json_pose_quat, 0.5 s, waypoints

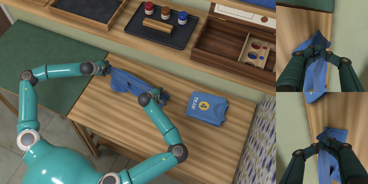R 672 -180 127, 65 -3 -76, -76 4 -65, 0, tips 0 -3 141, 12 7 144, -12 5 144. L 698 189 125, 64 -3 -77, 77 -5 64, 0, tips 0 3 141, 12 -7 144, -12 -6 144. Base. Camera -51 -535 1506, 42 30 -86, 48 -88 -7
{"right": {"position": [0.672, -0.180, 0.127], "rotation": [0.238, -0.647, 0.679, -0.252], "gripper": 0.000, "thumb": [0.000, -0.003, 0.141], "index": [0.012, 0.007, 0.144], "middle": [-0.012, 0.005, 0.144]}, "left": {"position": [0.698, 0.189, 0.125], "rotation": [0.244, 0.683, 0.646, 0.237], "gripper": 0.000, "thumb": [0.000, 0.003, 0.141], "index": [0.012, -0.007, 0.144], "middle": [-0.012, -0.006, 0.144]}, "base": [0.000, 0.000, 0.000]}

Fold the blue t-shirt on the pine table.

{"right": {"position": [0.639, -0.178, 0.100], "rotation": [0.247, -0.637, 0.680, -0.265], "thumb": [0.000, 0.023, 0.121], "index": [0.012, -0.018, 0.130], "middle": [-0.012, -0.018, 0.130]}, "left": {"position": [0.672, 0.192, 0.099], "rotation": [0.261, 0.684, 0.636, 0.244], "thumb": [0.000, -0.024, 0.121], "index": [0.012, 0.018, 0.129], "middle": [-0.012, 0.019, 0.129]}}
